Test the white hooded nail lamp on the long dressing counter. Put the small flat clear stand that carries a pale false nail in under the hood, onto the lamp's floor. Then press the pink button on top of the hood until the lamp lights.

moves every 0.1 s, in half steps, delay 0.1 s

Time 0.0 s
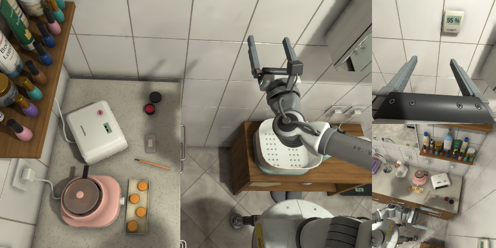C564 R557627371497507600600504503080e618589256

hold
R491512494498500500500
R476532486496500499500
R457556477494498499500
R445574468490498498500
R435584463490498498500
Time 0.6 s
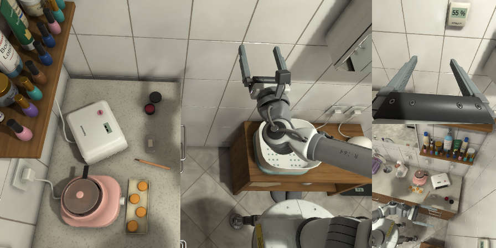C564 R551635368496510599600503504080e614589258

R431588462490498498500
R431590462488498498500
R432590460488498498500
R432590460488498498500
R430590460488498498500
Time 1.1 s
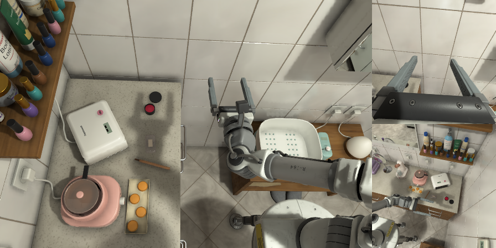C564 R534657358495519598600502505080e597590264

R432590460488498500500
R434590460488498500500
R432590460488498498500e416534506
R432590460488498498500
R432588460488498498500
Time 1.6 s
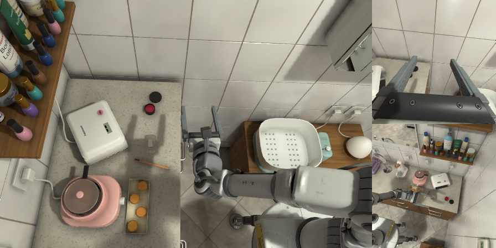C564 R516680348494529595600501506080e576597268

R431590462488496498500
R432590460488496498500
R432588460488498500500
R432588460488498500500
R433590462490498498500
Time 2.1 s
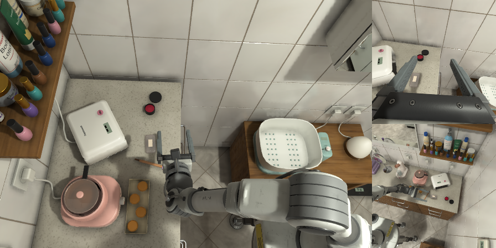C564 R499703337493539592600501507080e556609269

R436594469490496498500
R441594478488496498500
R451592490488496498500
R461592503490498498500
R475580514492498501500
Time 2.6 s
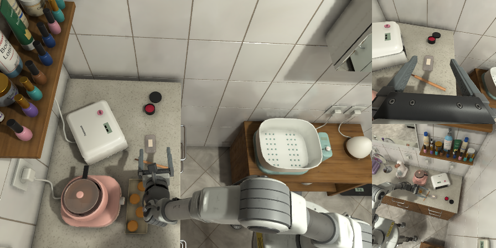C564 R484727332492547588600499510080e540625270

R486560520
R495534515
R499514508
R500502502498500500500
hold
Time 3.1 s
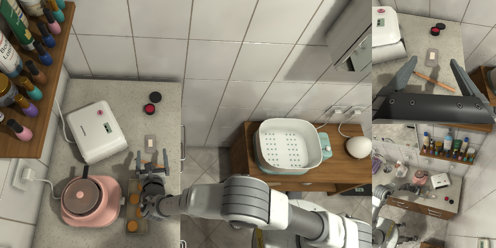C564 R482738335491549586599500510080e534635273

hold
R496516513500500500484
R493534531
R491544541
R491544541500502500500
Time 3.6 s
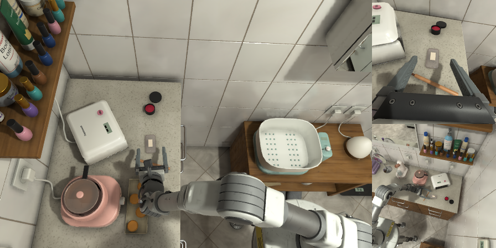C564 R481742339492550586600500510080e533638275

R492540533
R496532524
R498518512
hold
hold
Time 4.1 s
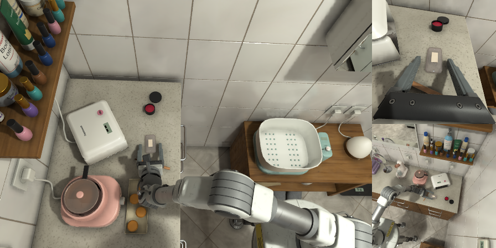C564 R479749345493550586600500509064e530647279

R500500500500500500460
hold
hold
hold
hold
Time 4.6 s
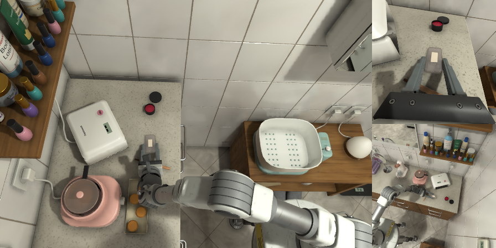C564 R479749345492550586600500509039e530647279

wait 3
R500474498500494500500
R498450500500488500500
R499438506498480500500
R500448514496474497500
R500462522494468497500
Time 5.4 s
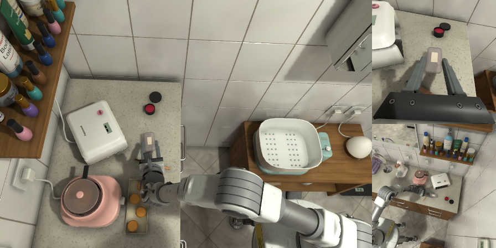C564 R479742345486550585599500517039e534639279

R502478525492464497500
R503490529492462497500
R503496529492462497500
R503500529493462495500
R502502527492462497500
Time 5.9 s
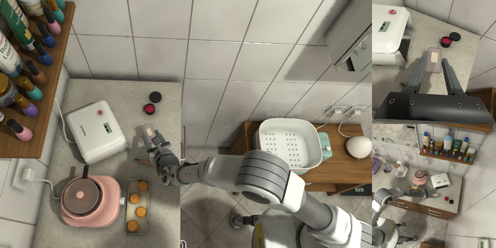C564 R479736352463556574589499546039e543628285

R498504524494462497500
R494504521494462499500
R491504517496464499500e559504585
R490506512498466502500e583518611
R488504510498468502500e604536631
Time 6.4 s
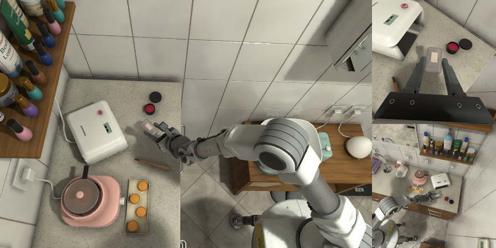C564 R479737358443560556570499571039e555626302

R488500512498470502500e617554634
R486496512499470504500e621572624
R484500511501468506500e614586607
R482500511501464506500e599590584
R480502511501462506500e583584563
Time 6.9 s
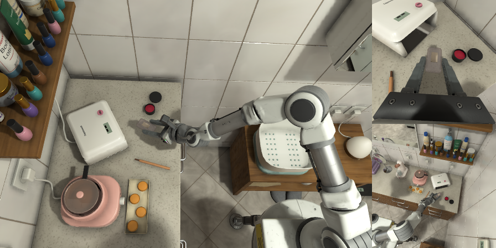C564 R476738360430560539549501587039e580639332

R480502511501460506500e561580547
R478504508501460508500e541570533
R479504507501460508500
R479506505501462506500
R479506505501462506500
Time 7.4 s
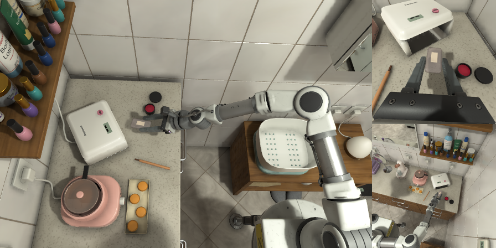C564 R471739362418556513517502599039e594657343

R477506502501464506500
R480504501501466508500e474532500
R484504501501470506500e466524496
R486502502501476506500e466522496
R490504500501482504500e472516495
